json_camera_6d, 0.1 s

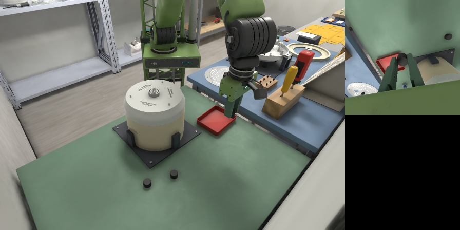R 184 -3 648, 0 75 66, -75 43 -50, 24. Base. Camera 585, 0 -75 -66
{"arm": {"position": [0.184, -0.003, 0.648], "rotation": [0.660, 0.494, -0.566, -0.751, 0.431, -0.499], "gripper": 0.024}, "base": [0.000, 0.000, 0.000]}

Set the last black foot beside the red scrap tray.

{"arm": {"position": [0.193, 0.038, 0.681], "rotation": [0.379, 0.608, -0.698, -0.925, 0.246, -0.288], "gripper": 0.015}, "base": [0.000, 0.000, 0.000]}
